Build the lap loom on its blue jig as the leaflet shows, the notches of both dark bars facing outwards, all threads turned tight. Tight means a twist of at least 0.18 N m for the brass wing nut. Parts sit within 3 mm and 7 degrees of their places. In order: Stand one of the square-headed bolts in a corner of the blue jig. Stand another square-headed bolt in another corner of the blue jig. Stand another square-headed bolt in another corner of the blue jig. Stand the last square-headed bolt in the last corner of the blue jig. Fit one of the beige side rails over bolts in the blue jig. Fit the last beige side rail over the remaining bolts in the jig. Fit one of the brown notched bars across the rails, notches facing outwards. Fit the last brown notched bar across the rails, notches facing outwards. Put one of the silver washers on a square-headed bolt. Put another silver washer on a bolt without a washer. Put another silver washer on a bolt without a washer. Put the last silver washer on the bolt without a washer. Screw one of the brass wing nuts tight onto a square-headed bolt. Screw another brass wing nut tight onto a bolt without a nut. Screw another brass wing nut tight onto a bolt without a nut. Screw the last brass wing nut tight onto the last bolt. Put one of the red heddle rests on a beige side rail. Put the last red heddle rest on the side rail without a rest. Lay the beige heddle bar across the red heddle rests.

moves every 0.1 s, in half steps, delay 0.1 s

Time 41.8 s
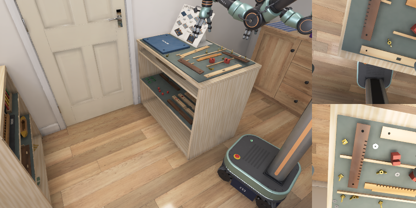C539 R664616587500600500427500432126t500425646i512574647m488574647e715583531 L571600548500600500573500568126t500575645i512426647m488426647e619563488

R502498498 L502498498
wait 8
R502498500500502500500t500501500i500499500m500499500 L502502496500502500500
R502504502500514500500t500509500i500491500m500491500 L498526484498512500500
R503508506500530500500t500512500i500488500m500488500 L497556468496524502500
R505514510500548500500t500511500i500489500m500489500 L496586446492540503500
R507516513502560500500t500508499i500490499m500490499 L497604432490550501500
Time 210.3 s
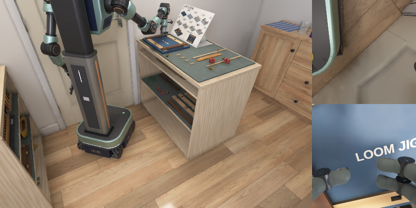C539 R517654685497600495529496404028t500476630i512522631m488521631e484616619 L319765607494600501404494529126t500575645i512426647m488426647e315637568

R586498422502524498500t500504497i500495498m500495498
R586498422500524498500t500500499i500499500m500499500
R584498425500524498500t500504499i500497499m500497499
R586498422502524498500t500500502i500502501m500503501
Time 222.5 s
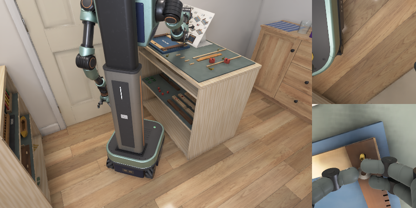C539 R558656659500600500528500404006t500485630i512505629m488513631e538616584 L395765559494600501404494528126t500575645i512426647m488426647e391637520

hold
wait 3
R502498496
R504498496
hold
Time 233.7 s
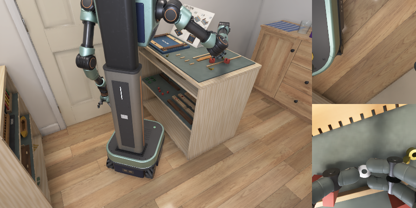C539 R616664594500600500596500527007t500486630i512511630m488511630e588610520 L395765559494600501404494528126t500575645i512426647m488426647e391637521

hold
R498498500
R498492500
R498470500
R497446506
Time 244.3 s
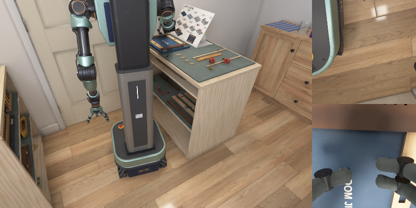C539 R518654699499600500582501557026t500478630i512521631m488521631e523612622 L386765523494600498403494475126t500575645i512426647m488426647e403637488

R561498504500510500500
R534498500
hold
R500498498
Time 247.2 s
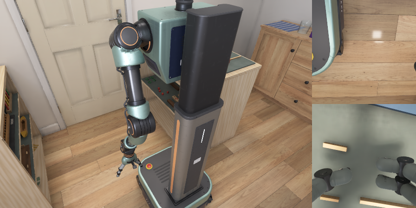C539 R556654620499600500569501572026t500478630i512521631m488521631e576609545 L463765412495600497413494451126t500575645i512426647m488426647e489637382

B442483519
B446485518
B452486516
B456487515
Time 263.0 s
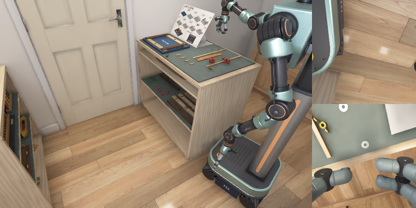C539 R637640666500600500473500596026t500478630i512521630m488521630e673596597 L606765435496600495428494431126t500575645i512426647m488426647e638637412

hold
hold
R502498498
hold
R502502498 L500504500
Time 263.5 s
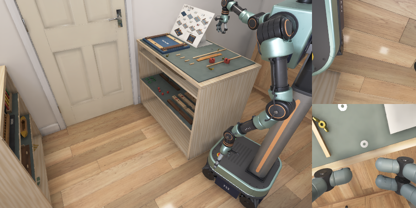C539 R637639666500600500473500596026t500478630i512521630m488521630e674596596 L606765435496600495428494431126t500575645i512426647m488426647e638637412

R500516498e498516500 L500516500e500518500
R500534498e498534500 L500534500e500536500
R500546498e498546500 L500548500e498548502
R500548498e500546500 L500552498e494548505
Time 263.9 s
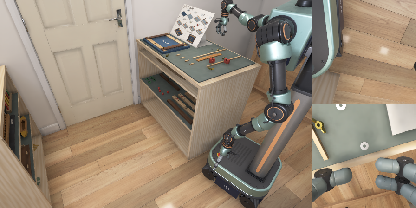C539 R637645666500600500473500596026t500478630i512521630m488521630e674600596 L606770435496600495428494431126t500575645i512426647m488426647e638641413

R502548498e500544500 L500550500e494548505
R502538498e500542500 L500540498e502542498
R502522498e498532502 L500524500e507532491
hold
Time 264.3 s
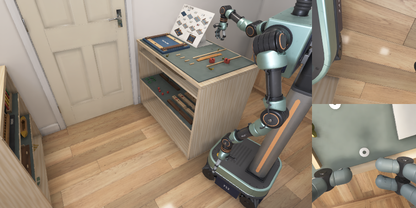C539 R637654666500600500473500596026t500478630i512521630m488521630e674609596 L606779435496600495428494431126t500575645i512426647m488426647e637650413

hold
hold
hold
hold
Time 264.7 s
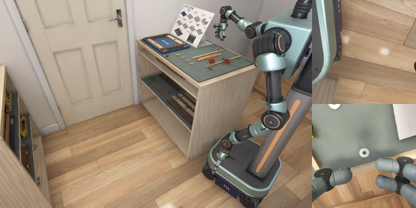C539 R637654666500600500473500596026t500478630i512521630m488521630e674611597 L606780435496600495428494431126t500575645i512426647m488426647e638652412

R500520498
R500542498
R500558496
R500558498
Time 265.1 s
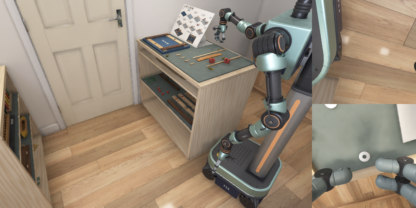C539 R637660666500600500473500596026t500478630i512521630m488521630e674612596 L606780435496600495428494431126t500575645i512426647m488426647e638652412

R500550498
R500538498
R500520498
hold
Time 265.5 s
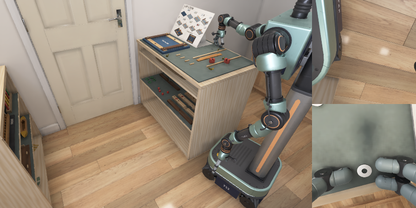C539 R637670666500600500473500596026t500478629i512521630m488521630e673614595 L606780435496600495428494431126t500575645i512426647m488426647e638652412

hold
hold
Rt500506500i500495500m500495500
hold
R502500498
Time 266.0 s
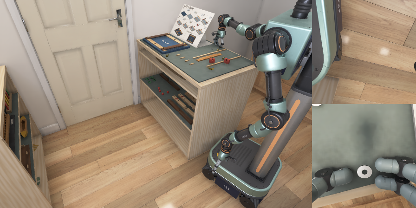C539 R637670666500600500473500596022t500480629i512519630m488519630e673614595 L606780435496600495428494431126t500575645i512426647m488426647e638652412

Rt500503500i500495500m500495500
Ri500495500m500495500
Rt500497500
Ri500495500m500495500
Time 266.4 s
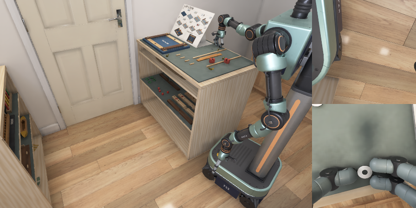C539 R637670666500600500473500596013t500484629i512514630m488513630e673615595 L606780435496600495428494431126t500575645i512426647m488426647e638652412

Ri500495500m500495500
R502500498498500500500
Ri500495500m500495500
Ri500496501
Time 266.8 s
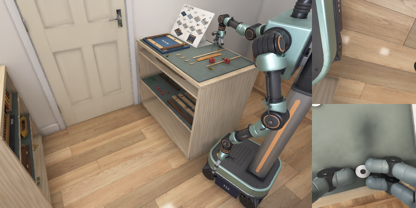C539 R637670666500600500473500596011t500481629i512509630m488509630e673614595 L606780435496600495428494431126t500575645i512426647m488426647e638652412

Ri500496501m500496501
R502498496t500504500i500499500m500499500
Rt500507499i500498499m500498499
hold
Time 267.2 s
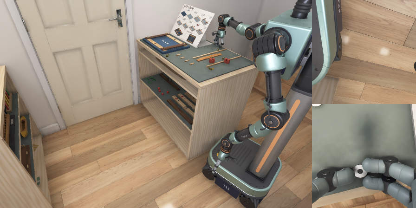C539 R637670666500600500473500596008t500482629i512507631m488506631e673614595 L606780435496600495428494431126t500575645i512426647m488426647e638652412

R502500498t500506498i500497498m500497498
hold
Rt500505498
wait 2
R502494498
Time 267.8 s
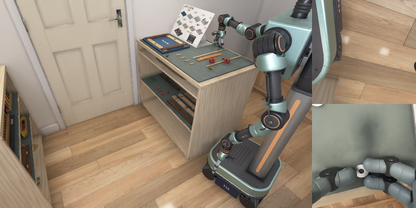C539 R637670666500600500473500596007t500483630i512507631m488507631e673614595 L606780435496600495428494431126t500575645i512426647m488426647e638652412

R502486498502500500500
R500480500
R500476498
R502476498
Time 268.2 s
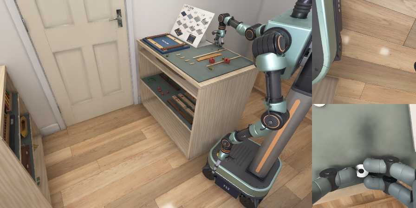C539 R637667666500600500473500596007t500483630i512507631m488507631e674614595 L606780435496600495428494431126t500575645i512426647m488426647e638652412

R502476498
hold
R500492498
hold
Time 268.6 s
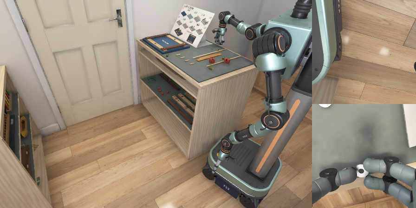C539 R637664666500600500473500596007t500483630i512507631m488507631e674614595 L606780435496600495428494431126t500575645i512426647m488426647e638652412

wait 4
R500498496
hold
hold
hold
R502472498
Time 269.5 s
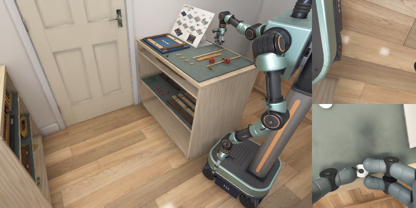C539 R637664666500600500473500596007t500483630i512507631m488507631e674614595 L606780435496600495428494431126t500575645i512426647m488426647e638652412

R506448499
R535438508500504500500
R568452515500508500500
R595472522500510500500
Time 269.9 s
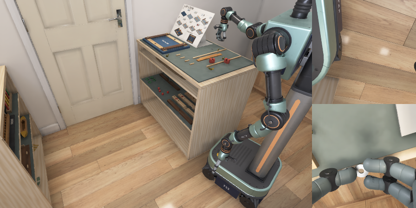C539 R641655667500600500475500597007t500483630i512507631m488507631e675613596 L606780435496600495428494431126t500575645i512426647m488426647e638652412

R603488523500512500500
R601496523500512500500
R595498522500510500500
R580498518498508500500
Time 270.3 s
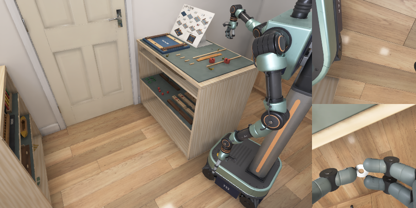C539 R662653672500600501483499598007t500483630i512507631m488507631e689613599 L606780435496600495428494431126t500575645i512426647m488426647e638652412

R564498513500508500500
R537498506
R514498500
Rt500506496i500497499m500497499
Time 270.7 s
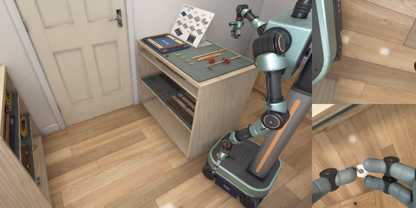C539 R673653674500600500487500599007t500483630i512507631m488507631e697612601 L606780435496600495428494431126t500575645i512426647m488426647e638652412

hold
R500496498
B501504499
B502511498
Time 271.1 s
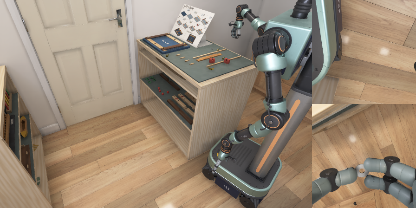C539 R673653675500600500487500599007t500484629i512508632m488508632e697612601 L606780435496600495428494431126t500575645i512426647m488426647e638652412

L500500498 B504521496
B505529495
B507537493
B509544492
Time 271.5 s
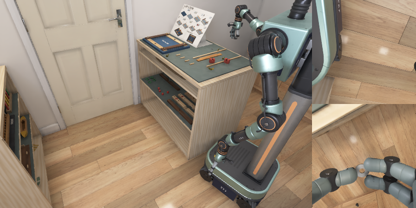C539 R668653669500600500488500599007t500484629i512508632m488508632e692612596 L598780430496600495428494431126t500575645i512426647m488426647e631652409

B510552490
B511556489
B512562488
B513566487
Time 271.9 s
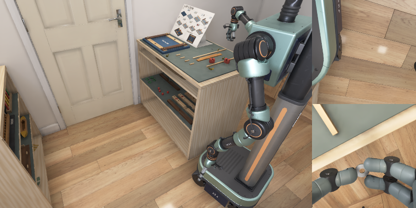C539 R655653657500600500491500600007t500484629i512508632m488508632e679612584 L579780420496600495426494434126t500575645i512426647m488426647e613652398

B514570486
B514571486
B515573486
Rt500504498m500496497 B515575486
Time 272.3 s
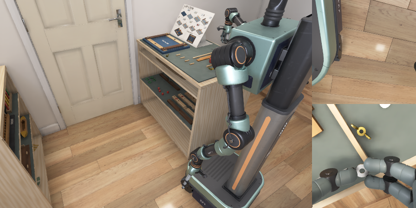C539 R639653641500600500495500600007t500484629i512508632m488508632e660612567 L553780407496600496423494436126t500575645i512426647m488426647e587652384

B515575486
B514573486
B514570486
B513565487
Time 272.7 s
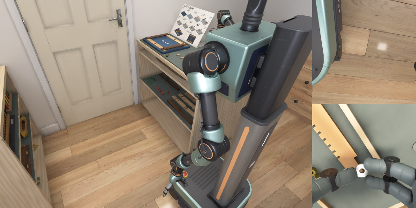C539 R620653624500600501499499600007t500484629i512508632m488507631e638612550 L525780394496600496421494440126t500575645i512426647m488426647e557652370

B512561488
B511556489
B510549491
B509544492
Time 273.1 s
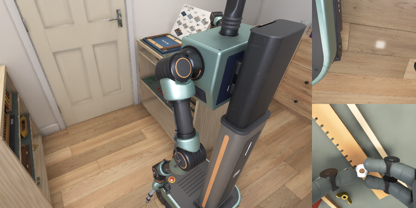C539 R604653612500600501502499600007t500484629i512508632m488507631e619612537 L502780385495600496419494442126t500575645i512426647m488426647e533652360

B507536493
B505528494
B503520496
B502510498
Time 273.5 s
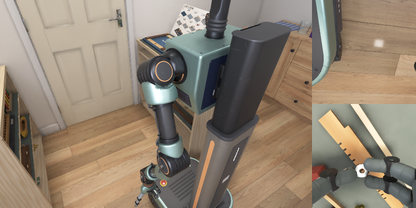C539 R595653605500600501504499600007t500484629i512508632m488507631e607612529 L488780380495600496417494444126t500575645i512426647m488426647e517652353

B502503499
B506500499
B513500499
Ri500496497 B522501499
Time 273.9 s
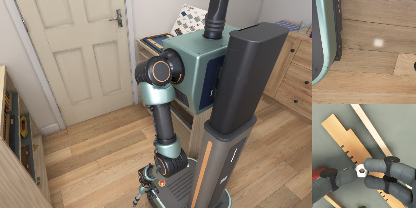C539 R595653605500600501504499600007t500484629i512508632m488507631e605612528 L486780381495600496417494444126t500575645i512426647m488426647e514652353

B530502498
B537502497
B544503496
B550502496
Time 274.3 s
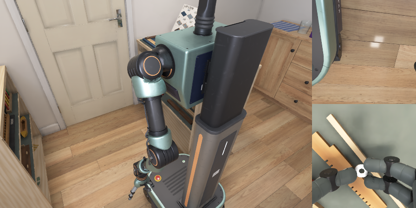C539 R587653615500600501505499600007t500483630i512508631m488507631e599612536 L478780391495600496417494445126t500575645i512426647m488426647e507652362

B555503496
B560502495
B565503495
B570503494
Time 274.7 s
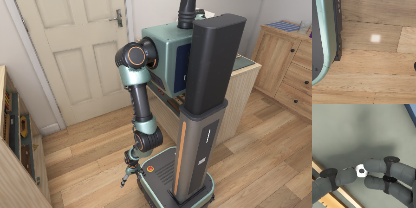C539 R576653633500600501506499600007t500483630i512508631m488507631e587612553 L463780411495600496416494446126t500575645i512426647m488426647e493652380

B572504494
B575503494
B575503494
B577503494
